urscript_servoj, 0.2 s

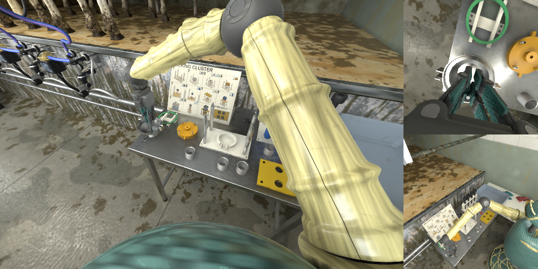R joints 121 -16 51 73 -41 -61 80, 712 330 119, 0 0 -100, -26 -97 0, 7. Torso joints 553. Camera 131 9 623, 70 7 -71, 10 -100 0
servoj([2.1170, -0.2765, 0.8877, 1.2800, -0.7181, -1.0732, 1.3911])
rq_move(238)
set_torso([0.553])

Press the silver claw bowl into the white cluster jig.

servoj([2.1780, -0.2163, 0.9192, 1.3248, -0.7029, -1.1139, 1.3764])
rq_move(255)
